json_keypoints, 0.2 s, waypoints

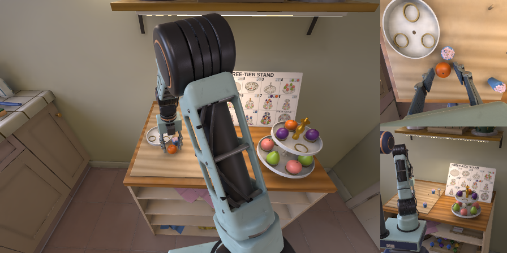R 500 129 44, 0 0 -100, 9 -100 0, 59. Base. Camera 2 122 620, 73 -11 -67, -15 -99 0
{"arm": {"points": [500.0, 129.5, 164.3, 496.7, 168.5, 44.2, 503.7, 90.2, 44.3]}, "base": [0.0, 0.0, 0.000]}

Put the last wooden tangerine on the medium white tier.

{"arm": {"points": [500.1, 129.8, 164.7, 498.0, 156.4, 44.7, 502.8, 103.1, 44.7]}, "base": [0.7, -0.3, 0.000]}
